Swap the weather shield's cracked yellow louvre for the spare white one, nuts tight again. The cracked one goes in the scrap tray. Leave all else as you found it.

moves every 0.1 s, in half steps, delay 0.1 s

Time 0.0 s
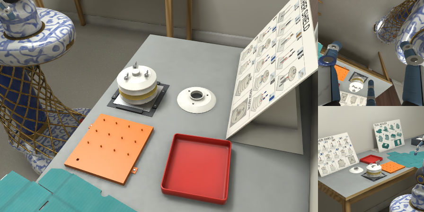C543 R374587443500600500533499594142t500418647i571541647m429541647e340511516

hold
R506500506500502500500t500506500i495497500m505497500
R514500514500504500500t500512500i490494500m510494500
R531500529500508500500t500511500i490494500m510494500
R549498544500510500500t500509499i491495499m509495499
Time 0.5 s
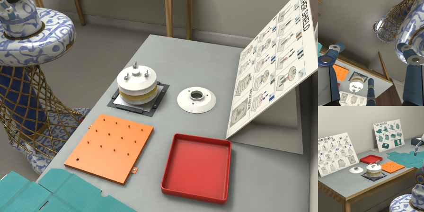C543 R376587445500600500535500594129t500427647i563536647m437536647e339511516

R570500563500514500500t500506500i491495500m509495500
R588500579501518499500t500505500i490495500m510495500
R599500587501522499500t500506500i490494500m510494500
R601500592501528499500t500507500i490494500m510494500
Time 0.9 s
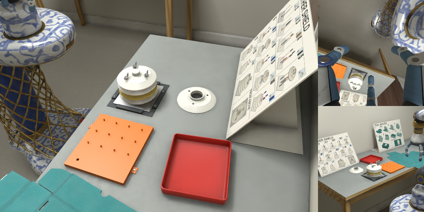C543 R392587459500600500546500589106t500436647i551530647m449530647e337511519

R601500592501532499500t500508500i490494500m510494500
R599500590503536497500t500508500i490494500m510494500
R602504590503536497500t500508500i490494500m510494500
R601512592503536497500t500508500i490494500m510494500
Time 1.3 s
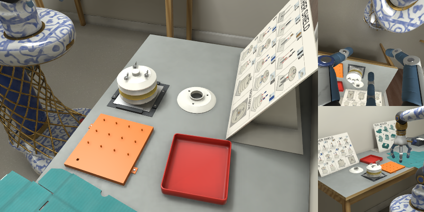C543 R413587479499600499566501575081t500446647i539523647m461523647e342510519

R601526592500536497500t500508500i489494500m511494500
R601544592501534496500t500511500i489494500m511494500
R601560592503530497500t500512500i489494500m511494500
R602568590503524497500t500512500i489494500m511494500
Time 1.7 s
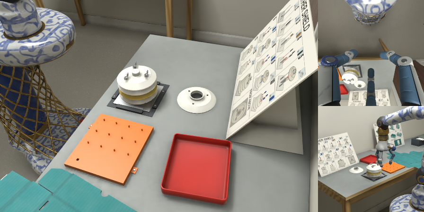C543 R434594498499600499583501556054t500458647i527515647m473516647e356508517

R592570583503520497500t500512500i493496500m505497500
R578564572501516496500t500513500i495497500m505497500
R557548553501512496500t500513500i497498500m504498500
R536532534503508497500t500502499i495497498m505497498
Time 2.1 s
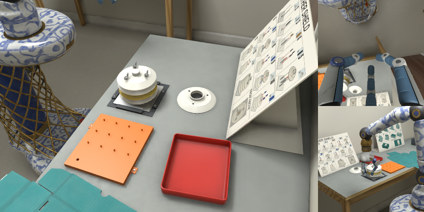C543 R452608515499600499590501544030t500474647i518511647m481511647e377509515

R520516517t500508496i487492493m514492493
R508506506t500503500i499499500m501499500
R503500500500500497500t500509498i493496497m507496497
Rt500513495i487492492m513492492
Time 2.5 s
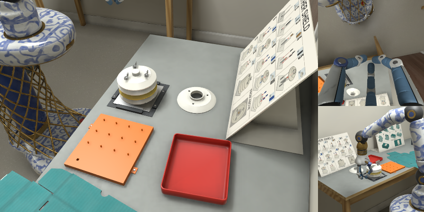C543 R455611518500600500591500541014t500481645i511506644m489507644e383511515

R500500500t500499501i505503502m495503502
B502498500
B506492500
B511483500
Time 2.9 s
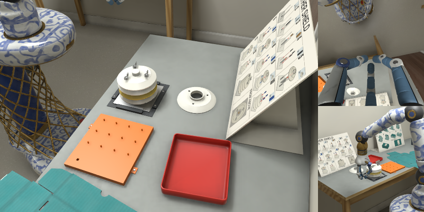C543 R456611517500600500591500541016t500482646i513507645m487508645e383511514

B517475500
B522467499
B527460499
B531454500
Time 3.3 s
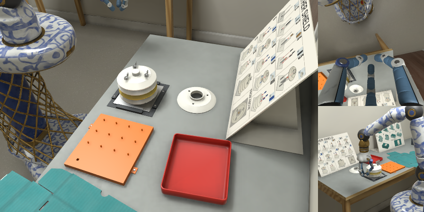C543 R459611503500600500591500541021t500481646i516509646m484509646e386511503

B535450500
B537447499
B538444499
B539443499
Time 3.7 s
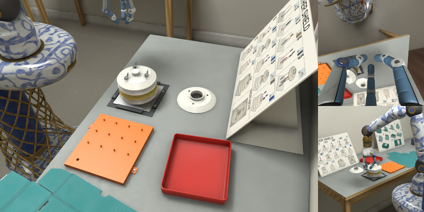C543 R466611478500600500591500541021t500481646i516509646m484509646e393511478

B539443499
B538445499
B536448500
B532452500
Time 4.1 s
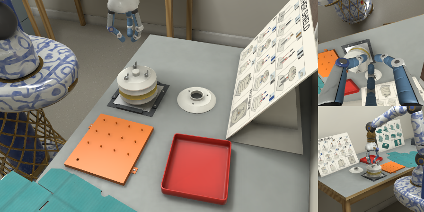C543 R473611449500600500591500541021t500481646i516509646m484509646e400511450

B528458499
B524465499
B519473500
B514480500
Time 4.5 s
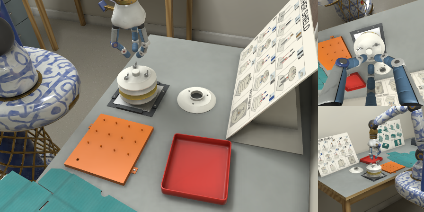C543 R479611429500600500591500541021t500481646i516509646m484509646e405511428

B508489500
hold
hold
hold
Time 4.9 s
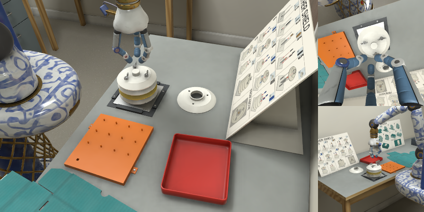C543 R480611425500600500591500541021t500481646i516509646m484509646e407511422

hold
hold
hold
R500500500500544500500
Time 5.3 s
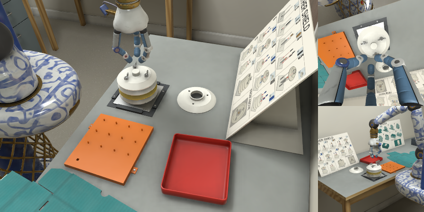C543 R480611425500600500591500541021t500481646i516509646m484509646e407511422

R500500500500588500500
R503502500500604500500
R506508500500604500500
R510516501501606499500
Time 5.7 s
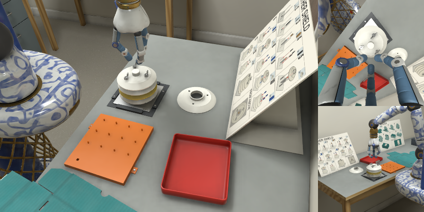C543 R480612425500600500598500482021t500481646i516509646m484509646e408511423

R513522501501606499500
R516524501501606499500
R517526503500606500500
R514526503500606500500
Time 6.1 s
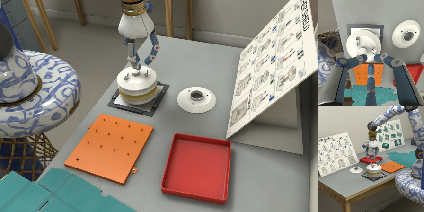C543 R483616425500600500556500417021t500481646i516509646m484509646e412512423

R514524503500606497500
R510518501500606497500
R506512500500606500500
R503512500500606500500
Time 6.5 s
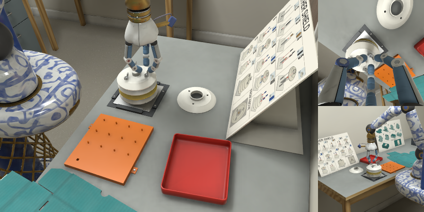C543 R486621426500600500481500402021t500481646i516509646m484509646e417514426

R503514500499600499500
R500510500499568499500
R499504501501532499500
R500500500501510499500
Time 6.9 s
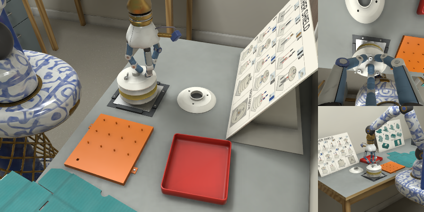C543 R486624426500600500429500430021t500481646i516509646m484509646e419515428

R499498499500502500500
hold
R500500500
R500502500
R500508500500502500500
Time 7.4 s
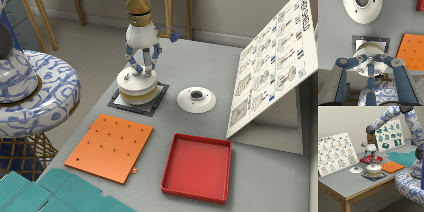C543 R486623426500600500427500431021t500481646i516509646m484509646e418515428

R499514501t500502500i498499500m502499500
R499514501t500504500i496498500m504498500
R499508501500498500500t500504500
Rt500504500i496498500m502498501
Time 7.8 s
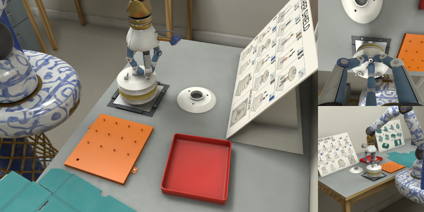C543 R486626426500600500427500432014t500484646i513508646m489507645e420515428

R500502500500490500500t500499500i496498500m502498501
R500502500500448500500i496498500m502498501
R499500501500404500500i496497500m498500500
R499500501500382500500i496497500
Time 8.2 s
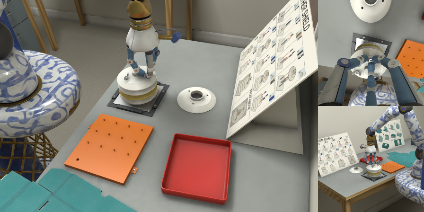C543 R486626426500600500447500415011t500483647i509506647m490506647e420515428

R499500501500378500500t500503499i498499499m502499499
R500500500500380500500t500506497i495497496m508496497
R500500500499380501500t500510496i492494494m512494495
R500500500500378500500t500509496i491492493m514495493
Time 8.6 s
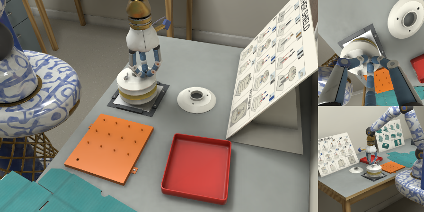C543 R485626426500600500533500405008t500485646i507505646m489503646e420515425

R499500501500378500500t500504498i493495496m511498495
R499500501500378500500t500502499i493494496m511499495
R499500501499378501500t500502499i492494495m512499494
R499502501499378501500
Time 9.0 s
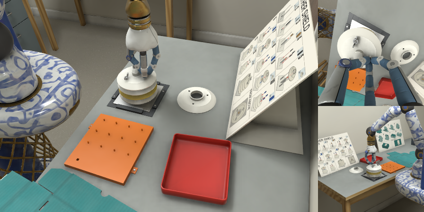C543 R485626426501600500594499467003t500490644i506505645m490500645e419515421

R499502501499378501500
R499502499500380503500
R499502499500380503500m511500495
R499502499499378501500
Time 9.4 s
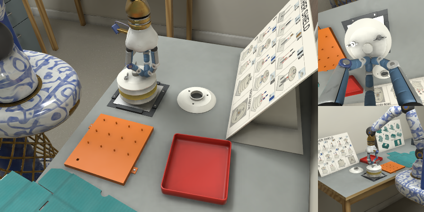C543 R485626426500600500585500553002t500490644i505505645m491499645e419515418

R499502499499378501500
R499502499499378501500
R499502499499378501500
R499502499499378501500
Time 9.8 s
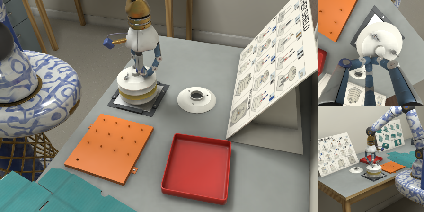C543 R485626426500600500511500599002t500490644i505505645m491499645e420516414

R500502497499380501500
R500502497499380501500
R500502497499378501500
R500502497500378500500
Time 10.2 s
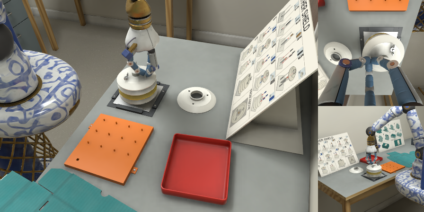C543 R485626426500600500429500571002t500490644i505505645m491499645e420517410

R500502497500388500500m509498495
R501500499500430500500t500499500i497496497m505501497
R501498499500474500500t500495502i505501500m498505500
R501492499t500493503i510504502m492508502
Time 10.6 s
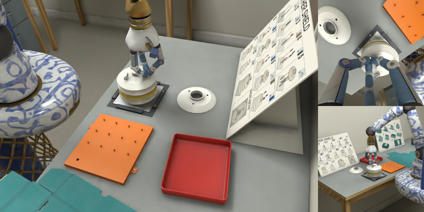C543 R485626426500600500401500513003t500489644i506505645m491499644e421518405

R500486497500508500500t500494502i511504502m492509502
R499486499500550500500i507503501m493509502
R497490500500594500500m496508501
R499496501500616500500i501501500m500503500
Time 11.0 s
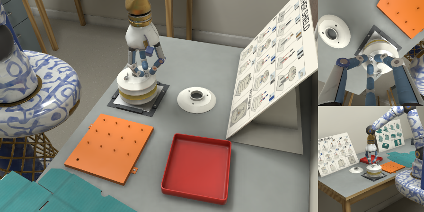C543 R486623426500600500407500536021t500482646i516509646m483508646e420517406

R500498500500620500500m502500500
R501500501501620499500
R501498501500620497500
R499498501500622500500
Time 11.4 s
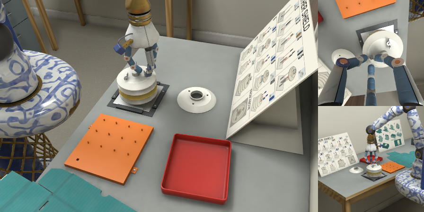C543 R486623426500600500469500595021t500482646i516509646m484510647e419516411

R499500501500620500500
R500500500500620500500
R500500500500620500500
R500500500501620499500
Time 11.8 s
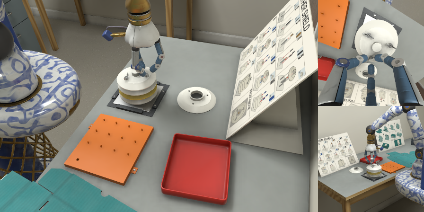C543 R485623426500600500555500584021t500482646i516509646m484510647e418515416

R500500500501620499500
R499498501501620499500
R500500500500620500500
R500500500500620500500
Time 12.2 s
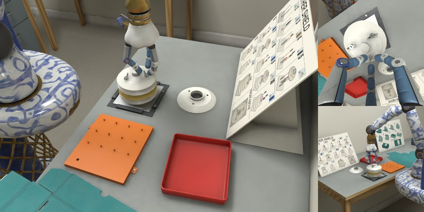C543 R485623426500600500600500510021t500482646i516509646m484510647e418515419

R500500500501622499500
R499500501501622499500
R499500501500620500500
R500498500500620500500
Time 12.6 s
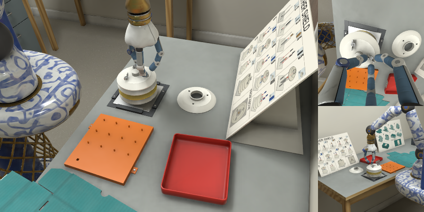C543 R485623426500600500570500428021t500482646i516509646m484510647e418515422

R500498500499620499500
R500500500499620499500
R499500501501620499500
R499500501501620499500
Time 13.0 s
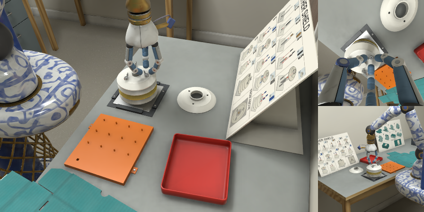C543 R485623426500600500488500401021t500482646i516509646m484510647e418515425

R500500500500614500500
R500500500500576500500
R500500500499536499500
R500498500499512499500
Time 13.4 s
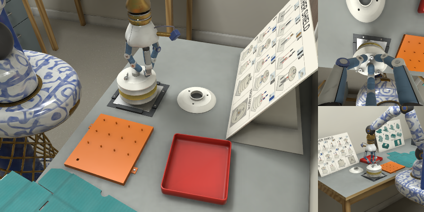C543 R485623426500600500429500430021t500482646i516509646m484510647e418515427

hold
R500500500
hold
R499502499500502500500
R500510497500512500500
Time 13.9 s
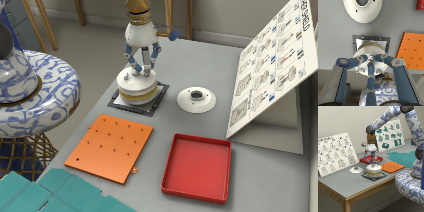C543 R485623426500600499427500432021t500482646i516509646m484510647e418514428

R501516496500522500500t500502500i498499500m502498500
R500514497500516500500t500504500i496498500m504497500
R499510499
Rt500504500i501500500m497501501
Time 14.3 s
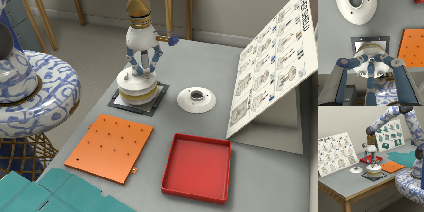C543 R485625426500600499420500440016t500484646i515509646m488507645e419515428

R500502500500490500500t500504500
R500502500500448500500t500504500
R500502500500404500500t500504500i501500500
R500502500500382500500t500499500i499499499m498502501
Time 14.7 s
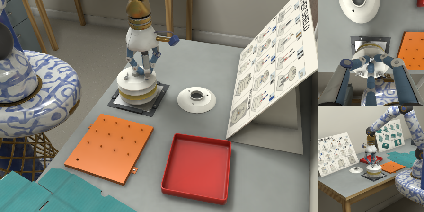C543 R485626426500600500430500429012t500489646i515509647m489506645e419515428

R501500499500378500500t500502499i494496498m504499499
R501500499499378501500t500504497i492495496m506497497
R500500500499378501500t500506497m506496497
R500500500500378503500
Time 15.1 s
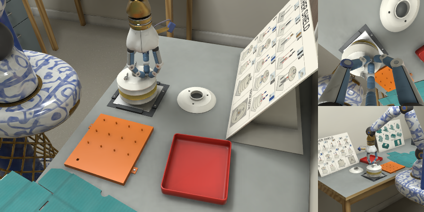C543 R486626426500600499510499401009t500489646i512507645m490506645e420515424

R501498499501378501500i499500500
R501500499500380500500
R500500497500380500500i498499500
R501500499499378501500i498499499
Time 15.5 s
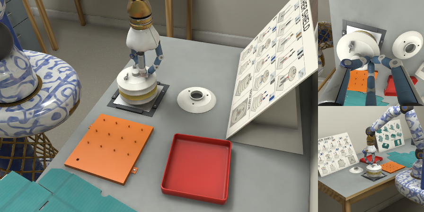C543 R486626426500600500584500446006t500489646i510505644m491505644e420515421

R501500499499378501500t500506498i497498499m503498499
R501500499500378500500t500507497i496498498m504497498
R501500499500378500500t500508496i495498497m506496497
R501500499499378501500
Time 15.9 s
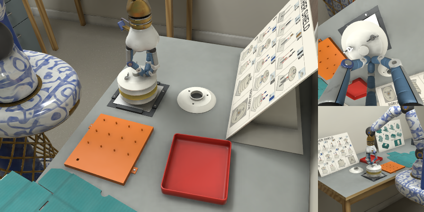C543 R486626426500600500595500533004t500490646i508504643m491506644e420516418

R501500501499380501500t500508496i496499498m507495496e504504473
R501500501500380503500
R500500500500378503500
R501500501500378500500
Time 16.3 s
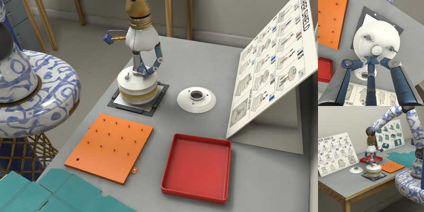C543 R485626426500600500534500594003t500490646i507503643m491506644e420516413

R501500501500378500500
R501500501500378500500
R501502501499378501500
R500502500499378501500
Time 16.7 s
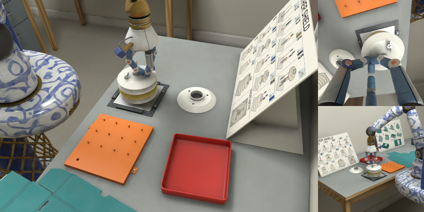C543 R485626426500600500447500585003t500491646i508503643m492506644e420517408

R500502500500388500500m506496497
R500500503500428500500t500504498i499501500m503497499
R499498504t500496499i504504502m497501501
R499492504500496500500t500492501i508506504m493503503
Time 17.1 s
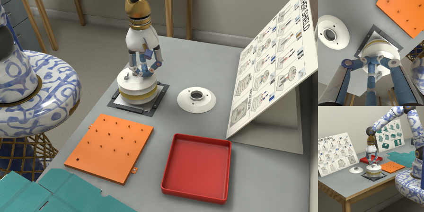C543 R485626426500600500403500526003t500490646i508503643m492506644e421519402

R499486501500508500500t500492501i508506504m492504503
R500484500500550500500t500494501i507505503m494503502
R500490500500596500500i502502501
R501496501501618499500t500499500m499500500
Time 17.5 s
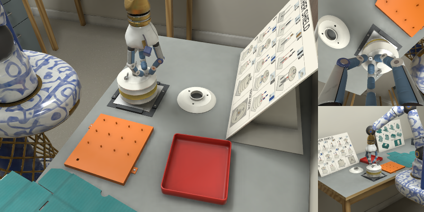C543 R485623426500600500407500538021t500482647i516509647m485509647e420518404

R500498500501620499500t500501500
R501498499500620500500
R500500500500620500500
R500500500501620499500
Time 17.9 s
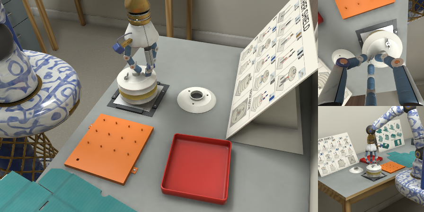C543 R485623426500600500470500595022t500481647i516510647m484509647e419516410

R500498500501620499500
R500498500500620500500
R500500500500620500500
R500500500500622500500
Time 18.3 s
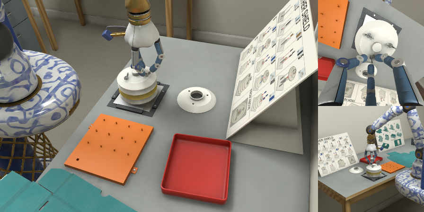C543 R485623426500600500555500583022t500482647i516510647m484509647e418515414

R500500500501622499500
R501500499501620499500
R500500500501620499500
R500500500500620500500
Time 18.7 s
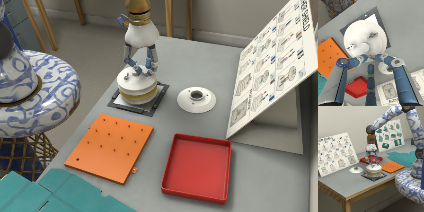C543 R486623426500600500600500509022t500482647i516510647m484509647e418515418

R500500500500620500500
R501500499501620499500
R500498500501620499500
R500498500500620500500
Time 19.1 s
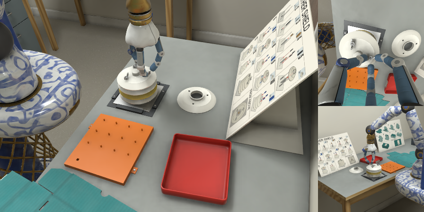C543 R486623426500600500569500428022t500482647i516510647m484509647e418515421

R500500500500620500500
R500500500499620499500
R499500499499620499500
R500500500501620499500
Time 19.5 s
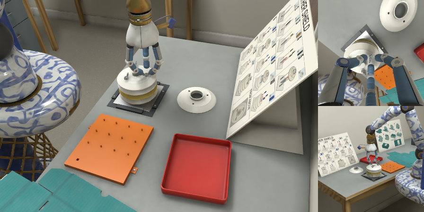C543 R486623426500600500488500401022t500482647i516510647m484509647e418514424

R500500500501614499500
R500500500500578500500
R500500500500536500500
R501500499500512500500
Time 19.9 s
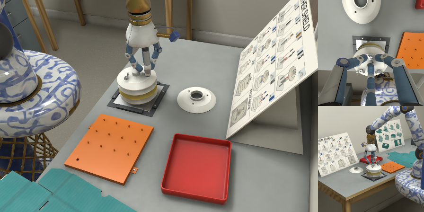C543 R486623426500600500422500437022t500482647i516510647m484509647e418515427

hold
hold
R497508503500480500500
R499516504500464500500t500503500i497498500m503498500
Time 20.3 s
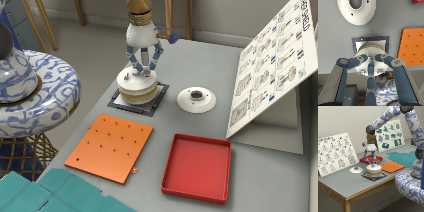C543 R486623426500600500419500442022t500482647i516510647m484509647e418515427

R500516503500472500500t500506500i495497500m505497500
R499510501500488500500i495497499m504498500
Rt500506500i495497500m503499501
R499502499499490499500t500500499i495497500m503499501
